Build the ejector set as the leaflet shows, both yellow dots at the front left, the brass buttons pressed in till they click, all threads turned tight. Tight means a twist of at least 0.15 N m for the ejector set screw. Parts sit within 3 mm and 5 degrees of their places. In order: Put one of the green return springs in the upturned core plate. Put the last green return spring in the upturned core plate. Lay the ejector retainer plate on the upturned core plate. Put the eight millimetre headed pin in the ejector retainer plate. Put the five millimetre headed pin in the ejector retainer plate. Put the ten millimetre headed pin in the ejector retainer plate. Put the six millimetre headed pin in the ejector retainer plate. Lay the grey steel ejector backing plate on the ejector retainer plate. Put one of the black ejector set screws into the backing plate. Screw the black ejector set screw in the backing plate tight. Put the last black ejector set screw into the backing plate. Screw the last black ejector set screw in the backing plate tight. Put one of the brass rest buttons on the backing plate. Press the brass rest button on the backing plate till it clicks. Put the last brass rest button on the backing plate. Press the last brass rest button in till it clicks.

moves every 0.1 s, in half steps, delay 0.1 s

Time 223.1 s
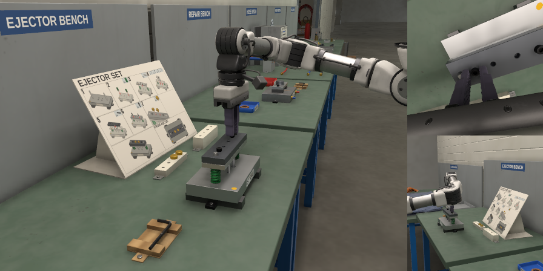C519 R518581473500600500461500408016e571538544

R500500500498378501500
R500500500498378501500
R500506500500398500500
R500508500500428500500
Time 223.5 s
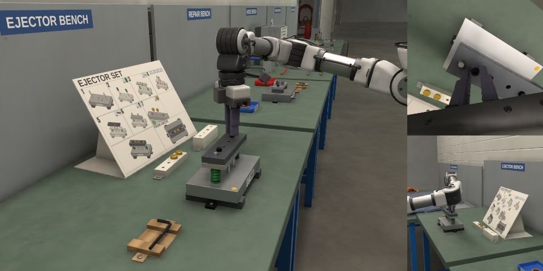C519 R518581473500600500546500411016e571538544

R500506500500460500500
R500502500500484500500
hold
hold
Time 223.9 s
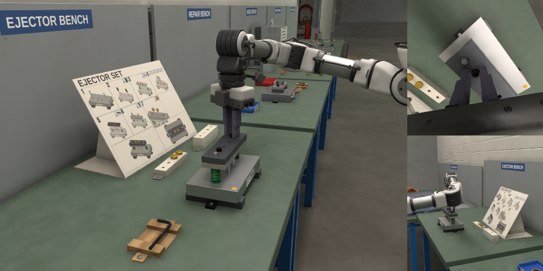C519 R518582472500600500567500426016e571540544

R500500500500500500483
hold
hold
hold
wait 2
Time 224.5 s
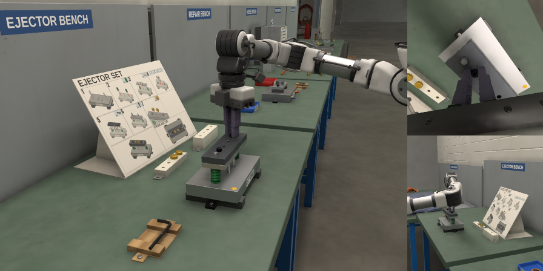C519 R518582472500600500567500426012e571540544

R500500500500510500500
R500500500500530500500
R500500500500556500500
R500500500502588499500
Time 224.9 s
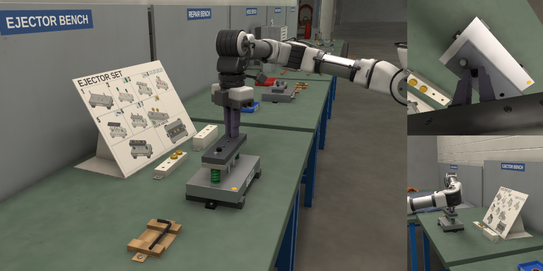C519 R518582472500600500555500417012e571540544

R500500500502612499500
R500500500502622499500
R500500500503622501500
R500500500503622501500
